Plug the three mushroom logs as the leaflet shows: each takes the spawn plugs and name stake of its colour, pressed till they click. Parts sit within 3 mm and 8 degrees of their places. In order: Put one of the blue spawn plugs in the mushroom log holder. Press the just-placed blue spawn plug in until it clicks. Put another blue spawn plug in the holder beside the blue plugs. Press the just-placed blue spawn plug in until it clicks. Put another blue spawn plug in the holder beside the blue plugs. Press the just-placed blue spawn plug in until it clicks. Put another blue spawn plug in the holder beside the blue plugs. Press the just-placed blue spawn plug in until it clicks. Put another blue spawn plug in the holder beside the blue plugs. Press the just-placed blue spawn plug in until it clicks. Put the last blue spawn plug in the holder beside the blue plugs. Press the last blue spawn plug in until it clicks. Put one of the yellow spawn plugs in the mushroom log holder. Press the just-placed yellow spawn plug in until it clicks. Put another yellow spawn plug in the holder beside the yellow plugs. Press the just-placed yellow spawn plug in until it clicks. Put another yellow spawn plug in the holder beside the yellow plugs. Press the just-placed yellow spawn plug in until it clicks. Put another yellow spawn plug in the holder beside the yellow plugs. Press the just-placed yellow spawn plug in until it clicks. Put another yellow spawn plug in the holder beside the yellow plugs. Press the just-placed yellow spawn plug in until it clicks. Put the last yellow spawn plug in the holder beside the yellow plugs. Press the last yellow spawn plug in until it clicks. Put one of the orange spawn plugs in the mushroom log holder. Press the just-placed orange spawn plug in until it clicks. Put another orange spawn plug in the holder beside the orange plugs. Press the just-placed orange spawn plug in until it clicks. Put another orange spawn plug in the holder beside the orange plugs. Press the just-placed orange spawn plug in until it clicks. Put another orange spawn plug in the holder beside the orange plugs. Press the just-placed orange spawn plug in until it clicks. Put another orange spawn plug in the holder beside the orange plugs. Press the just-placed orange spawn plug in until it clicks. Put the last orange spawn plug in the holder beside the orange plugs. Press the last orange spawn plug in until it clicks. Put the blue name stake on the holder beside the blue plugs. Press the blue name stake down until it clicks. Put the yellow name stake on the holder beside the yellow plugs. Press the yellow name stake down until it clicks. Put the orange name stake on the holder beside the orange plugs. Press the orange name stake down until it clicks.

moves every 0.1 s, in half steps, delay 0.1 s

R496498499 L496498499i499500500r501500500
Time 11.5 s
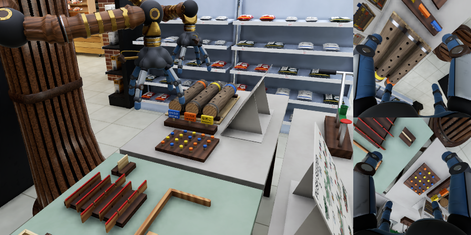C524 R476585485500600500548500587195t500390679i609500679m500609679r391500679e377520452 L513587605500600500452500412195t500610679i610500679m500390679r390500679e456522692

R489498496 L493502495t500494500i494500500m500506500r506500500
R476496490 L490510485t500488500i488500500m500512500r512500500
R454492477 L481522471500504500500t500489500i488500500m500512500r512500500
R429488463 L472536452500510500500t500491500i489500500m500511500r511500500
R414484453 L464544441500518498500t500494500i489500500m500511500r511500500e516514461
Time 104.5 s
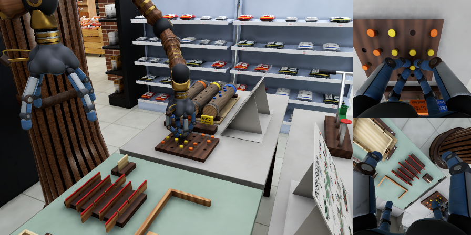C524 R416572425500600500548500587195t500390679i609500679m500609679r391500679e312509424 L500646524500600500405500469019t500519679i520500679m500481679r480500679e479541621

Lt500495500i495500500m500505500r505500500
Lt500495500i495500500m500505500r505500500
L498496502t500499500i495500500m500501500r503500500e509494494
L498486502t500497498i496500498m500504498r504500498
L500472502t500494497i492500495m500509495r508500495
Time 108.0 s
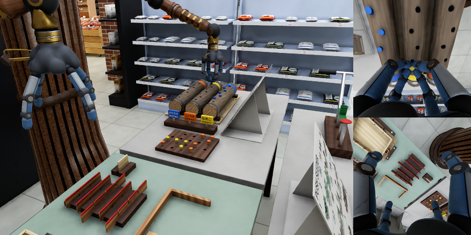C524 R417572425500600500548500588195t500390679i609500679m500609679r391500679e312509424 L549621652499600499405499469010t500514679i515500679m500485678r485500679e466507698

hold
hold
L496498501
hold
hold
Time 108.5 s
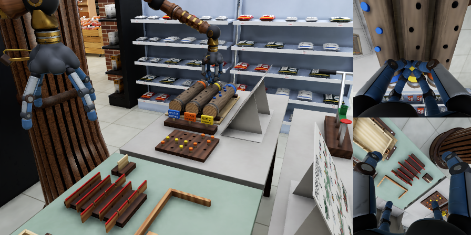C524 R417572425500600500548500588195t500390679i609500679m500609679r391500679e312509424 L549622652500600500405500469010t500514679i515500679m500485678r485500679e466508698

hold
L498498498
L497498496
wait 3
L498506500
L498516500
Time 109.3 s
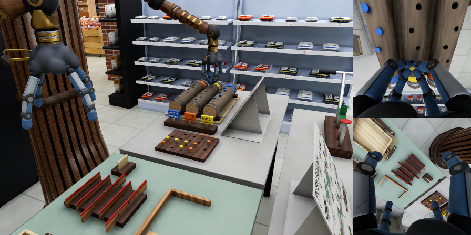C524 R417572425500600500548500587195t500390679i609500679m500609679r391500679e312509424 L549622651500600500405500469010t500514679i515500679m500485678r485500679e466508698

L496518501
L496516501
L498512500
L498510498
L498508498
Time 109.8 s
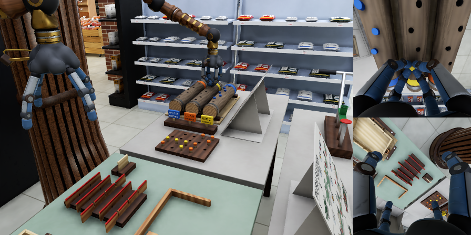C524 R417572425500600500548500588195t500390679i609500679m500609679r391500679e312509424 L549626652500600500405500469010t500514679i515500678m500485678r485500679e466511696

hold
hold
hold
L498498500t500496498i494500497m500505498r506500497
L498496500t500501500i499500500m500501500r501500500
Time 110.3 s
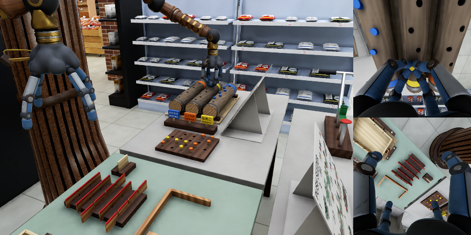C524 R417572425500600500548500588195t500390679i609500679m500609679r391500679e312509424 L549627652500600500405500469010t500514679i515500678m500485678r485500679e466511696

L498492500i501500500m500499500r499500500
L498486500t500502500i502500500m500499500r499500500e507488503
L498480500i502500499m500498499r498500499
L498478500t500496500i499500500m500501500r501500500
L498482498t500495500i500501500
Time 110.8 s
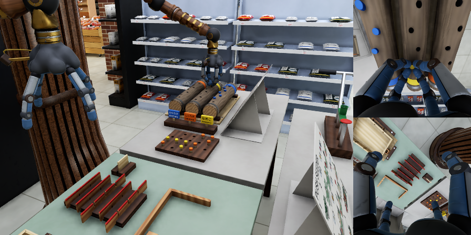C524 R417572425500600500548500587195t500390679i609500679m500609679r391500679e312509424 L549624652500600500405500469014t500517679i517500679m500483679r483500679e466509697

L498486500t500494500i501500500m500499500r500499500
Lt500494500i501500500m500499500r499500500
Lt500495500r499500500
L498502500t500498499i497500499m500504499r504500499
Lt500494496i489500495m500512495r512500495
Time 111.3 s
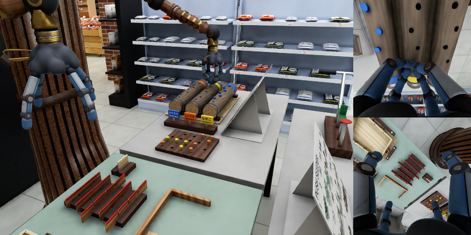C524 R417572425500600500548500587195t500390679i609500679m500609679r391500679e312509424 L549622652500600500405500469006t500509679i517500679m500482679r483500679e466508698

L498502500t500498500i495500500m500505500r505500500
L498504500m500503501r504500500
L498508500i496500500m500502501r505501500
L498512498i494500499m500504500r507501499
L498514498i493500499m500505500r508501499
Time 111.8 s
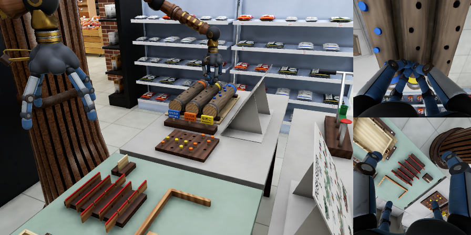C524 R416572425500600500548500587195t500390679i609500679m500609679r391500679e312509424 L549624652500600500405500469000t500507680i514499680m500488679r486499681e466509697

L498518500i493501499m500506500
L500522500t500497498i495501497m500504498r507501496
L500526500t500492496i489500493m500509494r513500492
L498522500t500492496i489500493r513500492
Li488500494m500510494
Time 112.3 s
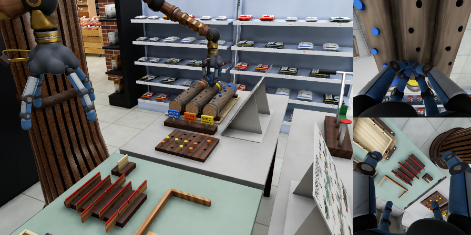C524 R416572425500600500548500588195t500390679i609500679m500609679r391500679e313509424 L549626652500600500405500469000t500507679i513500680m500489680r487499681e466510696

Lr513501493
hold
L500514500
L500502500
L500488498i489501494m500510495
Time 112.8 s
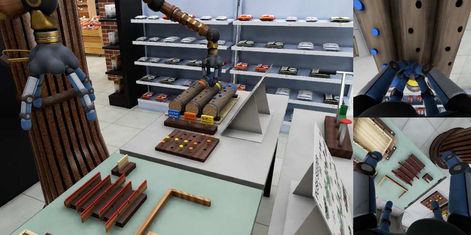C524 R416572425500600500548500587195t500390679i609500679m500609679r391500679e313509424 L549626652500600500405500469000t500506680i513499680m500489680r487499681e466510696

L494474489t500499498i494501496m500504496r507501495e502484510
L484460474t500509499i504501497m500494498r497501497
L469456446t500516500i510501498m500487499r489501498
L457460422t500518502i510500499m500487501
L451464410t500510500e509502493
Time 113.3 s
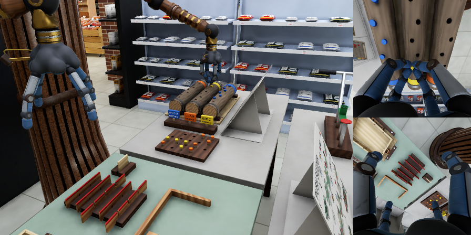C524 R416572425500600500548500587195t500390679i609500679m500609679r391500679e312509424 L543617640500600500405500469021t500521680i520500678m500480678r480500678e465508698

L450470405e516504485
L450476403t500500499e517512479
L450482403r499500500e518518473
L450484403e521522468
L448488403e522524462
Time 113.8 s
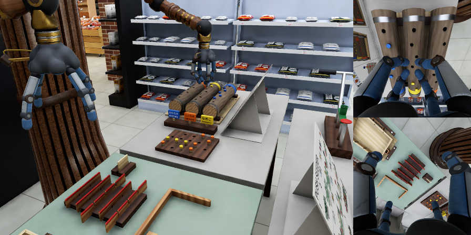C524 R417572425500600500548500588195t500390679i609500679m500609679r391500679e312509424 L532611616500600500405500469028t500524679i524500679m500476679r476500679e468510695

L448496403e523528456
L448502403e522534448
L448510403e522538444
L449516405e521540438
L451522405e518542432
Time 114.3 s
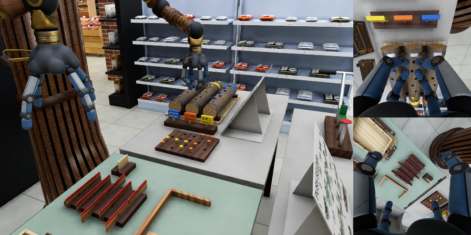C524 R416572425500600500548500587195t500390679i609500679m500609679r391500679e312509424 L517612587500600500405500469028t500524679i524500679m500476679r476500679e475520679

L451528407e515542429
L451530407e512540425
L451530407e510540423
L451528407e506540420
L449526407e503538418
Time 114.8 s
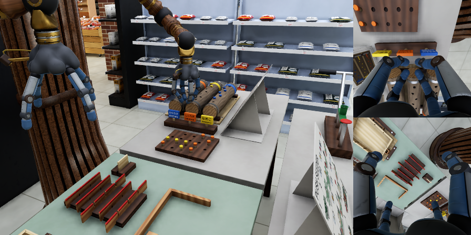C524 R416572425500600500548500587195t500390679i609500679m500609679r391500679e312509424 L506620563500600500405500469028t500524679i524500679m500476679r476500679e478529664

L451526407e501536417
L451528407e498534413
L451526409e494530414
L451528409e492526412
L454530414e491524414
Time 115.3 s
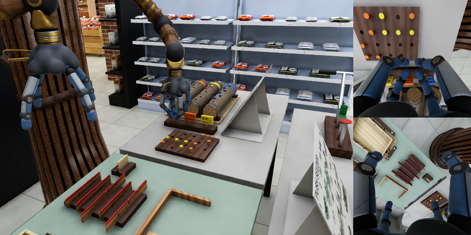C524 R416572425500600500548500587195t500390679i609500679m500609679r391500679e312509424 L492628534500600501405500469028t500524679i524500679m500476679r476500679e477540635

L457532422e488520421
L468532440e488514437
L478532461
L491526483
L497520496
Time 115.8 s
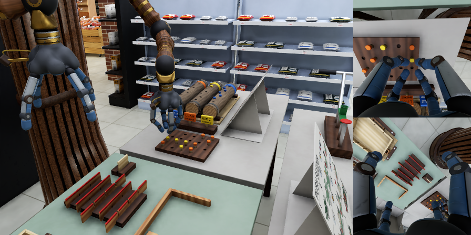C524 R416572425500600500548500588195t500390679i609500679m500609679r391500679e312509424 L484637519500600501405500469028t500524679i524500679m500476679r476500679e475544621

L503510504
L501502504
hold
hold
hold
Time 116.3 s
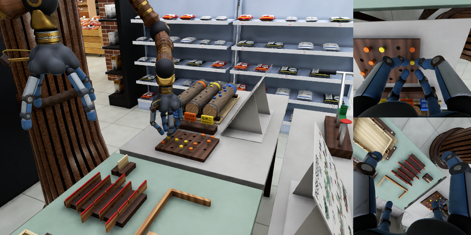C524 R416572425500600500548500588195t500390679i609500679m500609679r391500679e312509424 L484639519500600500405500469028t500524679i524500679m500476679r476500679e474544620

hold
L501498504
hold
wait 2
L501512504t500498499i498500499m500503498r503500499
L501524506t500495498i493500497m500508497r507500497
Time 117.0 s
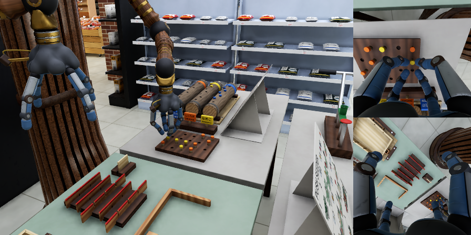C524 R416572425500600500548500588195t500390679i609500679m500609679r391500679e312509424 L485639519500600500405500469028t500524679i524500679m500476679r476500679e474544621

L499528504t500498499i499500499m500502499r502500499
L498526502t500497499i496500498m500505498r504500498
L498520502t500498501i499500502m500501502r501500502e500500490
L500512502i499500502
L501504504t500497501i499500502m500501502r501500502
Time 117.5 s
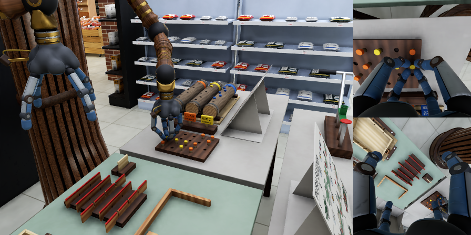C524 R416572425500600500548500587195t500390679i609500679m500609679r391500679e312509424 L485646519500600500405500469018t500520678i520500677m500482677r481500677e472545619

Lt500496500i496500500m500504500r504500500
Lt500496500i495500500m500505500r505500500
Lt500495500i495500500m500505500r505500500
L498498502t500501500i495500500m500500499r503500500
L498486502t500498499i498500499m500504498r503500498
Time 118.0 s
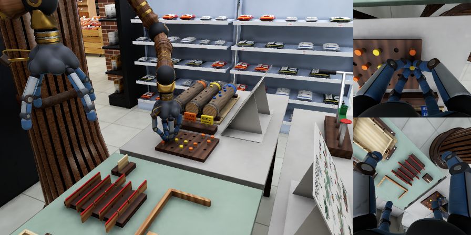C524 R416572425500600500548500588195t500390679i609500679m500609679r391500679e312509424 L485646520500600500405500469012t500516679i516500679m500484680r484500680e472545619

L501472504t500495497i493500496m500509495r508500495
L503460506t500491496i489500493m500513494r512500493
L504452514t500491495i488500493m500513493r513500493e516488514
L514448536e520486535
L525448559e517484556
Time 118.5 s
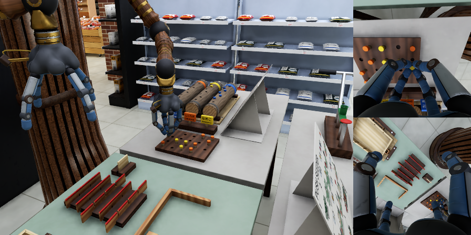C524 R416572425500600500548500587195t500390679i609500679m500609679r391500679e312509424 L485638521500600500405500469010t500515679i515500679m500485679r485500679e474544622

L535454578e513482571
L540458589e514476575
L541462593e512474577
L543464592e510472575
L543468592e506470574
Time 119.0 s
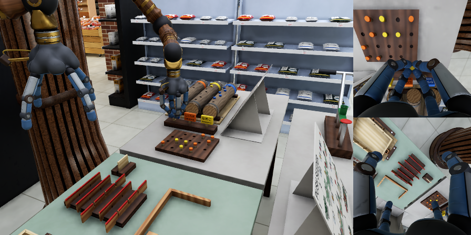C524 R416572425500600500548500587195t500390679i609500679m500609679r391500679e312509424 L494626541501600499405500469010t500515679i515500679m500485679r485500679e477539643

L541472595e504466574
L543474594e501464573
L543474594e499464569
L544476596e494464568
L542480597e492464566
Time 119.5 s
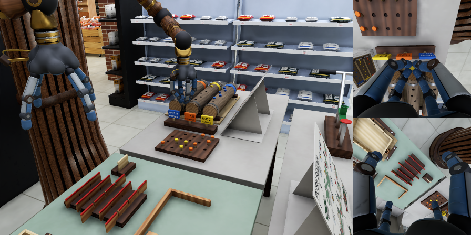C524 R416572425500600500548500587195t500390679i609500679m500609679r391500679e312509424 L507617568500600499405500469010t500515679i515500679m500485679r485500679e476528669

L541484595e490464562
L544486596e487464559
L544490596e486464555
L544492596e486464551
L542494597e483466547
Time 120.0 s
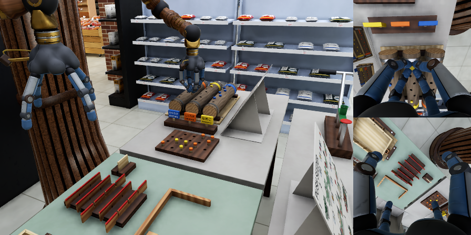C524 R416572425500600500548500587195t500390679i609500679m500609679r391500679e312509424 L518614594500600500405500469010t500515679i515500679m500485679r485500679e471517686

L541496595e483468543
L544498596e484470539
L544498596e485472535
L542500597e487474530
L541504595e488476526
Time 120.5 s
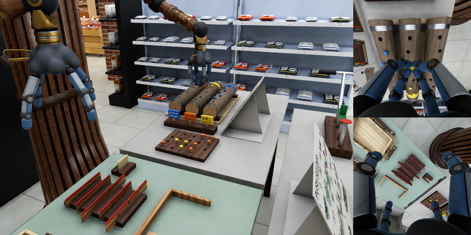C524 R416572425500600500548500587195t500390679i609500679m500609679r391500679e312509424 L530613620500600500405500469010t500515679i515500679m500485679r485500679e465509697

L538510589e491482518
L535516580e494490511
L526526561e496500503
L516530540
L507526519
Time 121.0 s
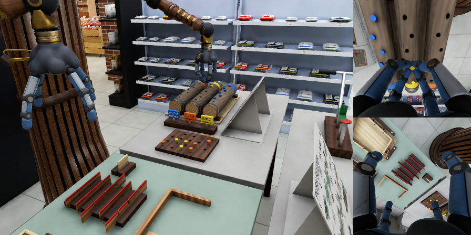C524 R416572425500600500548500587195t500390679i609500679m500609679r391500679e312509424 L539618640500600499405499469010t500515679i515500679m500485679r485500679e463507700

L501518508
L498508500
hold
hold
hold
